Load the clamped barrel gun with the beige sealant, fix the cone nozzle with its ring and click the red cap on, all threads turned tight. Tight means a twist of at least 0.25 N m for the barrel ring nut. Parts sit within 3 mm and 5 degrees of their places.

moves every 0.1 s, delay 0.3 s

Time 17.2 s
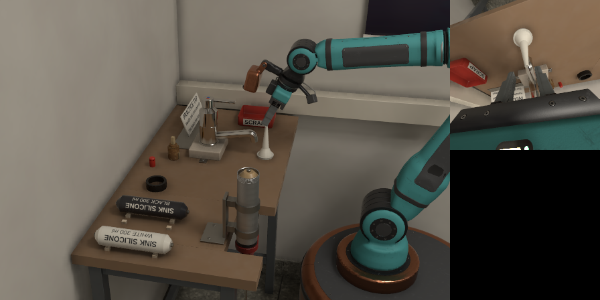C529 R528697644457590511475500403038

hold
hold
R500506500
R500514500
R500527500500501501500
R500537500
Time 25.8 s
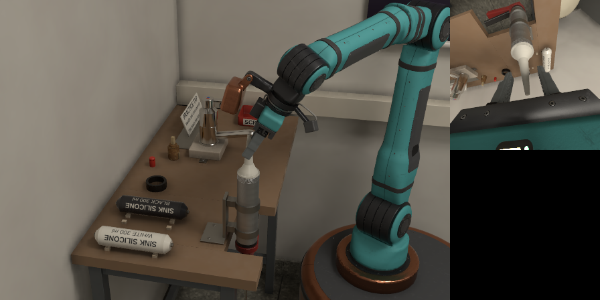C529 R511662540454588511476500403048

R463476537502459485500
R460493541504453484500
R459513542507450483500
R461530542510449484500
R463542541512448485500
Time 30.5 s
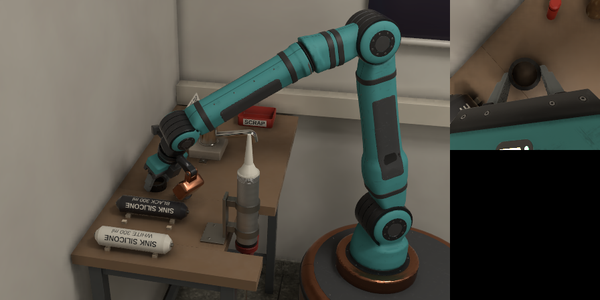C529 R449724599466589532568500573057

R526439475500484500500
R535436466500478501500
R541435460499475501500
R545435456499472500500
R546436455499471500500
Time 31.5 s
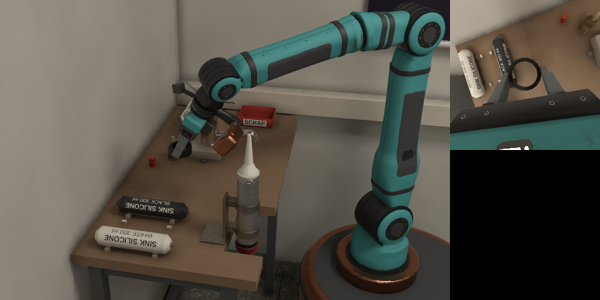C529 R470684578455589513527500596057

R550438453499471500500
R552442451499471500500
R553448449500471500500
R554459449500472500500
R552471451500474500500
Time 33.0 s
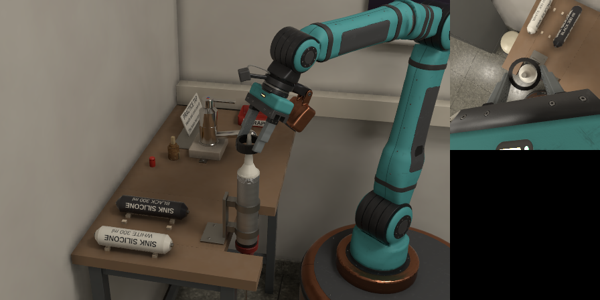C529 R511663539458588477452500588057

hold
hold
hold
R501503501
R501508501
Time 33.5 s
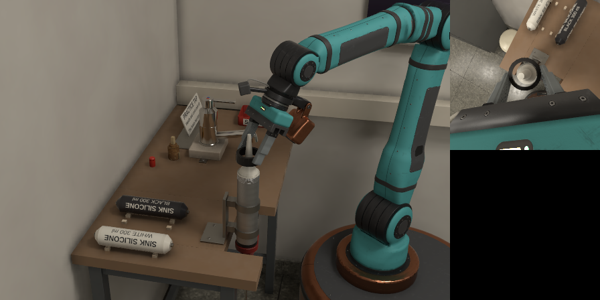C529 R511669539459588477452500588057

R501514501501500499500
R501519501
R501520501
R501519501
R501514501
R501510500500501500500
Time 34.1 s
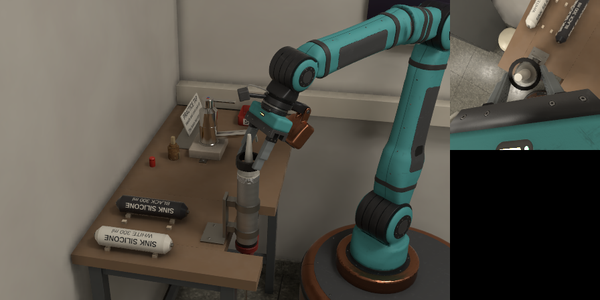C529 R511673540459589478452500588057

R501506500500508500500
R501503500500517500500
R501501501500531500500
R501501501500542500500
R501501501500551500500
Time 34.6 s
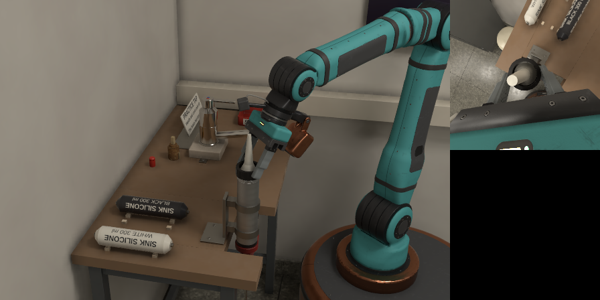C529 R511678540459589479455500589057

R501501501500557500500
R501501501500562500500
R501500501500565501500
R501500501500567501500
R502500501500568501500
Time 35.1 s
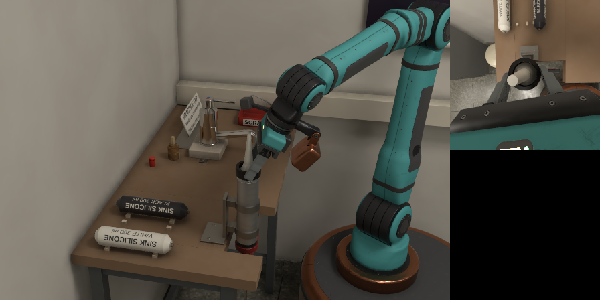C529 R511678540454589502503500600057

R502500501500568501500
R502500501500568501500
R502500501501568501500
R502500500501568501500
R502500500501568501500
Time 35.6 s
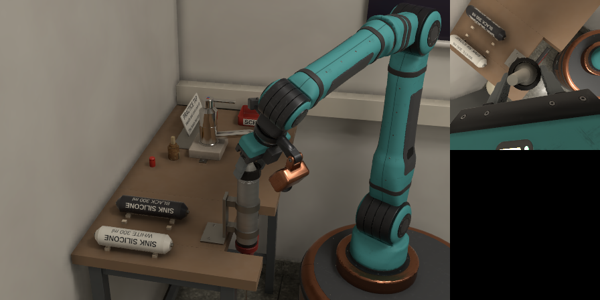C529 R511678540475589539584499555057

R502500500500568501500
R502500500500567501500
R502500500501567500500
R501500500501567500500
R501500500501568500500
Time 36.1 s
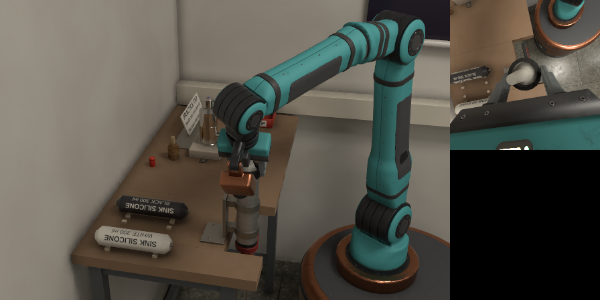C529 R511678540511589545597499478057

R501500500501568500500
R501500500501568501500
R501500499501567500500
R501500499501567500500
R501500499501568500500
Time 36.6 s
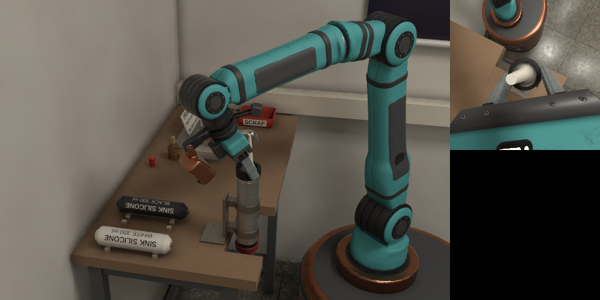C529 R511678540542589520544499410057

R501500500501568500500
R501500500501568500500
R500500500500568500500
R500500500500568500500
R500500500500568500500
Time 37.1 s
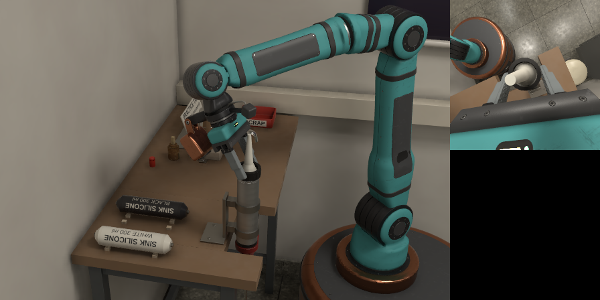C529 R511678540542588480458500409057

R500500500501567500500
R500500500501567501500
R500500500501565501500
R500500500500563501500
R500500501500557501500
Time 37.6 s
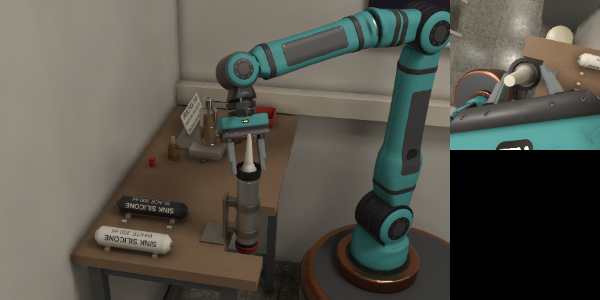C529 R511678539511588455403500476057

R501500501500548501500
R501499501500536501500
R501499500500522501500
hold
hold
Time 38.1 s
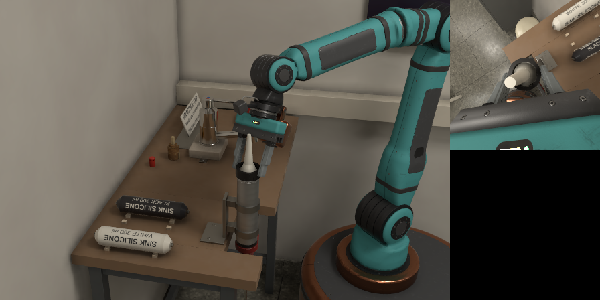C529 R511679539474589462418500558057

hold
hold
hold
R501500500501490501515
R501500500501479500500
R501500499501464500500
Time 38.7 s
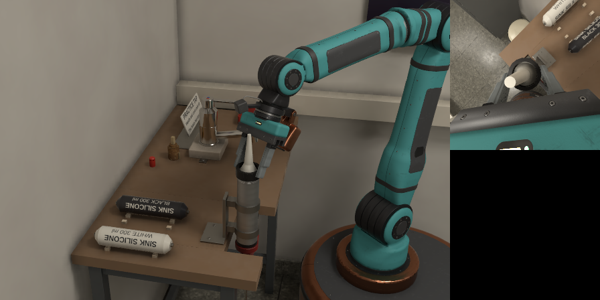C529 R511679540469589466427500569057

R501499499500454500500
R502499499500446500500
R502498499500439500500
R502498500500433500500
R502498500499427500500
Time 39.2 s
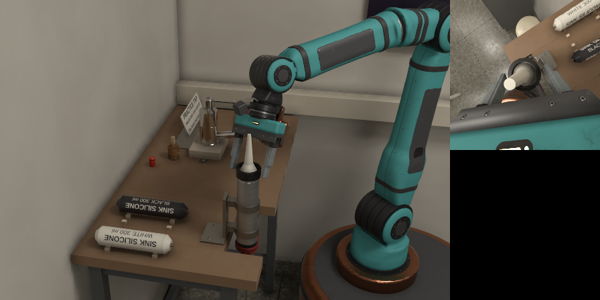C529 R511679539479589460411500545072

R503498500499422499500
R503498501499420499500
R503499501500418499500
R502499502500418499500
R502499502500417499500
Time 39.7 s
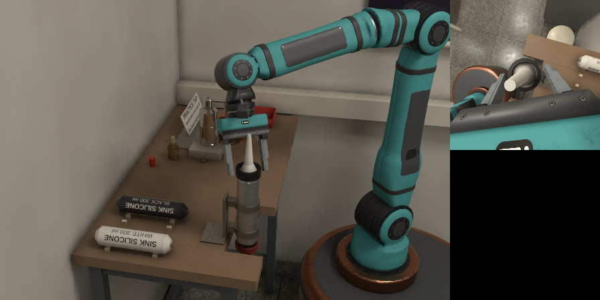C529 R511679539517589459408500461072

R502498502500417499500
R501498502500418499500
R501498502500418499500
R501498502500418499500
R501498501500418499500
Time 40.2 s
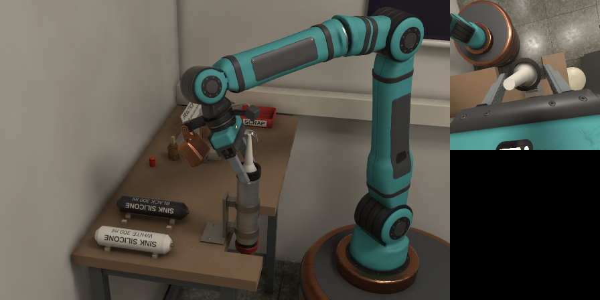C529 R512679540544590496491500400072

R500498501501418499500
R500498501501418499500
R499498501501417500500
R499498501500417500500
R500498500500417500500
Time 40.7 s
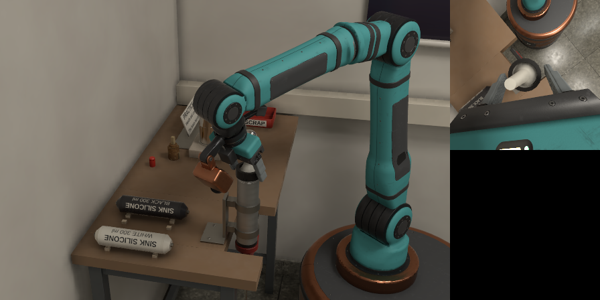C529 R512679540525589537583500445072

R500498500500418500500
R500498499500418500500
R500498499500421500500
R501498499500425500500
R501499499500430501500
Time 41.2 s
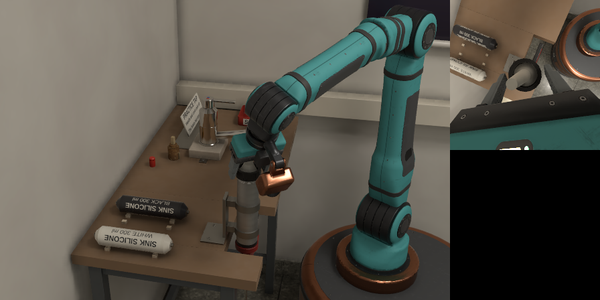C529 R511679540479589540588500548072

R501499499500435501500
R501499499500439501492
R502498499500446501500
R502498499500454501500
R502498500500474501492
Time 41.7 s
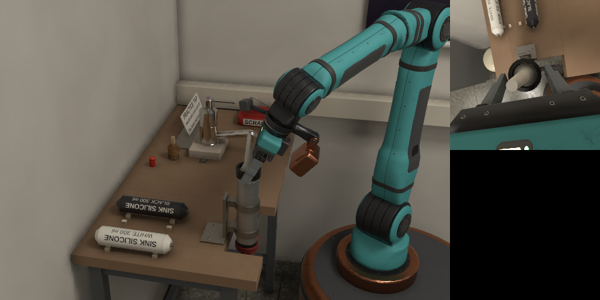C529 R511679540456589504509500600072

R501498500500496500500
R501498501500520500492
R501498501500538500500
R501498501500550500492
R501498501500557501500
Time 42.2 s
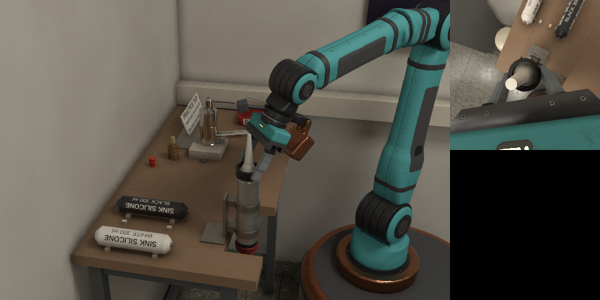C529 R511679540459589481458500591058

R501498501500562501500
R501498501500566501500
R501498501500569501500
R501498501500571501500
R501498501500572501500
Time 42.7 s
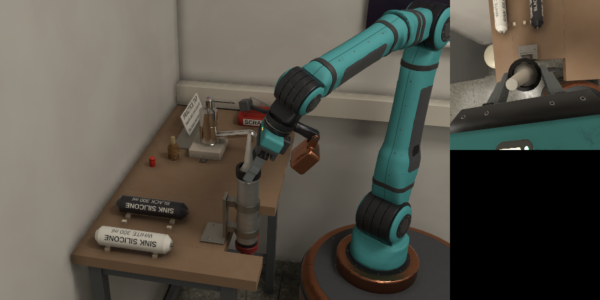C529 R511679540456589508516499599057

R501498501500573501500
R502498501501573502500
R502498501501572501500
R502498501501572501500
R502499500501572501500
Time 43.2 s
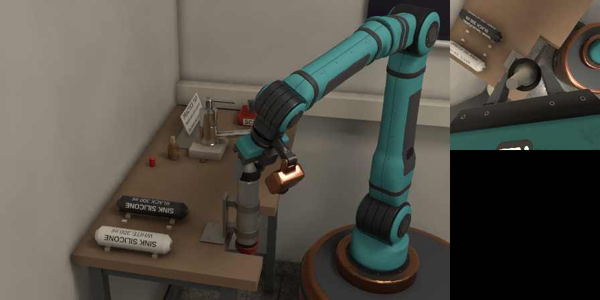C529 R511679540480590540588499547057

R502499500501572501500
R502499500502572501500
R502499500502572500500
R502499500502572500500
R501499500502572500500
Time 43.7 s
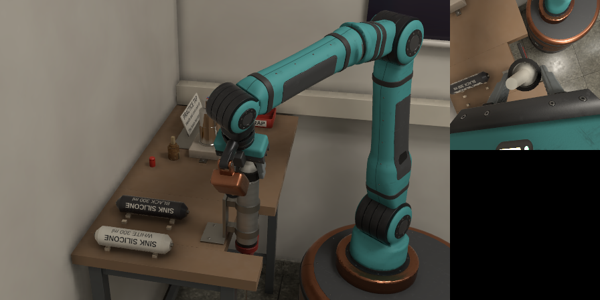C529 R511679540521590539590499456057

R501499500501572500500
R501499500501572500500
R501499499501572499500
R501499499501572499500
R501499499501572499500
